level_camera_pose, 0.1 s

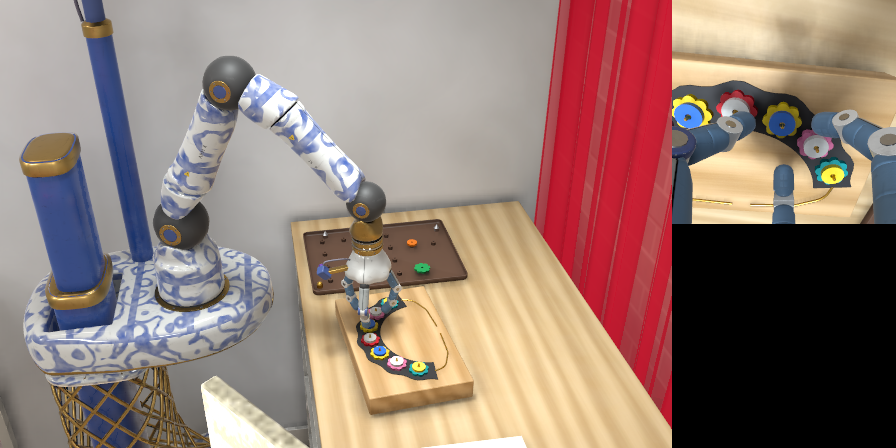R 34 944 1225, 1 100 0, 22 0 98, 51, tips 0 -34 147, 29 17 146, -29 16 146. Base. Camera 1871, -2 52 86, 100 4 0
R508736556501600500522500598051t500500500i500500500m500500500 B500500500

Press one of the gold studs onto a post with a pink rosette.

R509732561501600500522500598050t500501500m500501500
